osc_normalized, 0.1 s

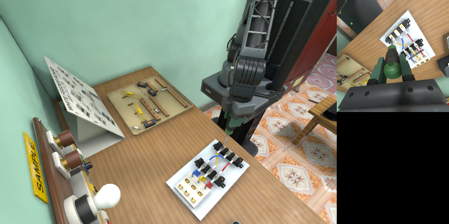R 371 232 1013, 0 3 -100, 44 90 3, 31. Base. Camera 796 447 1484, -41 -56 -72, -81 58 0

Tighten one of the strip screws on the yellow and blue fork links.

[0.000, 0.007, 0.026, -0.001, 0.000, 0.032, 0.54, 0.000, 0.000, 0.000]
